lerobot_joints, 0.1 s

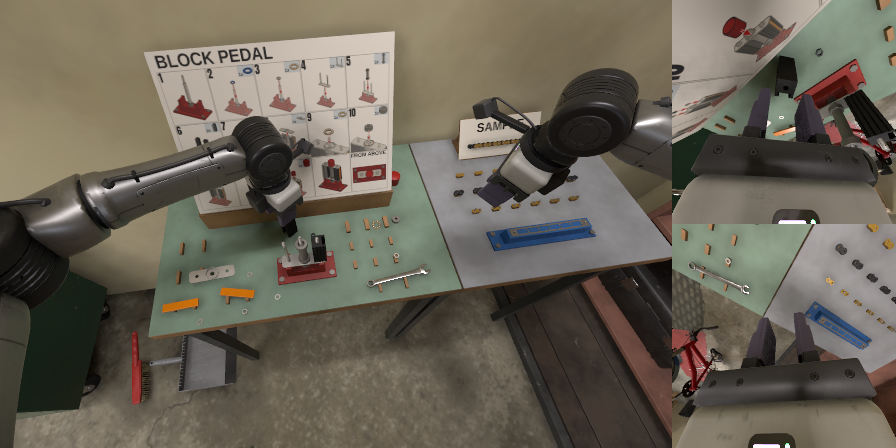R joints 98 66 -92 114 94 -83 7, 482 -318 203, 13 12 -98, 67 -74 0, 26. L joints 87 21 -96 87 88 -84 15, 559 55 99, 0 0 -100, -79 -62 0, 33. Torso joints 272. Base. Head -8 60. Camera 226 -10 604, 49 -7 -87, -14 -99 0
{"right_j1.pos": 97.6, "right_j2.pos": 65.6, "right_j3.pos": -92.1, "right_j4.pos": 114.4, "right_j5.pos": 93.6, "right_j6.pos": -83.0, "right_j7.pos": 6.9, "right_grip.pos": 28, "left_j1.pos": 87.5, "left_j2.pos": 20.7, "left_j3.pos": -95.6, "left_j4.pos": 86.8, "left_j5.pos": 87.9, "left_j6.pos": -83.5, "left_j7.pos": 14.5, "left_grip.pos": 35, "t1.pos": 271.7, "forward.pos": 0.0, "left.pos": 0.0, "turn_left.pos": 0.0, "pan.pos": -8.3, "tilt.pos": 60.1}

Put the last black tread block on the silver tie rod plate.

{"right_j1.pos": 97.5, "right_j2.pos": 65.6, "right_j3.pos": -92.1, "right_j4.pos": 114.4, "right_j5.pos": 93.6, "right_j6.pos": -83.0, "right_j7.pos": 6.9, "right_grip.pos": 28, "left_j1.pos": 87.1, "left_j2.pos": 20.6, "left_j3.pos": -96.7, "left_j4.pos": 86.5, "left_j5.pos": 87.6, "left_j6.pos": -82.2, "left_j7.pos": 14.2, "left_grip.pos": 35, "t1.pos": 272.4, "forward.pos": 0.0, "left.pos": 0.0, "turn_left.pos": 0.0, "pan.pos": -8.2, "tilt.pos": 60.1}
